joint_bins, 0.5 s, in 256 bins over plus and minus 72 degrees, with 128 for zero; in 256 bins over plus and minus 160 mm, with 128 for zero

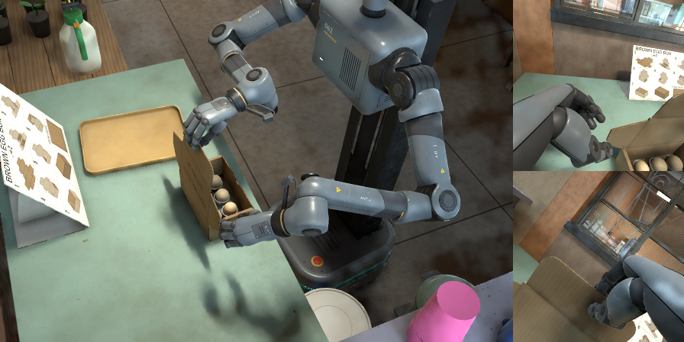R joints 49 33 -63 117 -11 -84 77, 582 31 1045, 57 4 -82, 82 7 57, 0, tips 17 37 123, 24 54 124, 6 52 124, -13 52 120. L joints 9 54 -3 113 75 -55 41, 589 247 982, 4 -72 -70, -100 -5 0, 31, tips 17 -23 124, 26 -71 125, 6 -70 124, -15 -71 121. Torso joints 645. Base. Camera 962 914 2080, -35 -54 -76, -87 49 4

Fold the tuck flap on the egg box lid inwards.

113 143 114 129 74 157 156 0 128 128 128 127 126 128 128 128 128 128 128 128 128 128 128 128 128 128 128 82 128 128 128 128 128 128 128 128 128 128 128 128 128 128 128 128
